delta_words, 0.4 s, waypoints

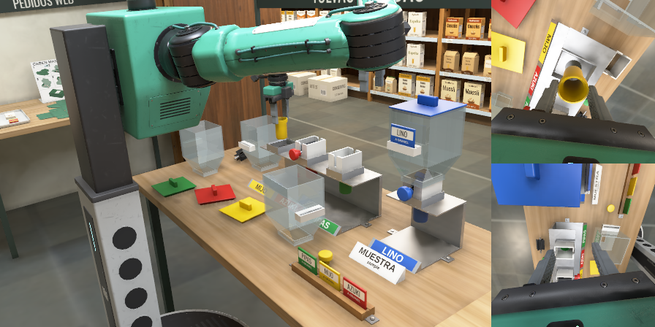R 302 271 1196, 0 100 0, -72 0 -70, 60. L 86 458 1597, 1 100 0, 68 -1 73, 48. Base. Camera 710, -3 36 93, 100 8 0

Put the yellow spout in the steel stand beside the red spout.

R right 0 L right 2 down 48 tipaway 1 close 10 B500500500
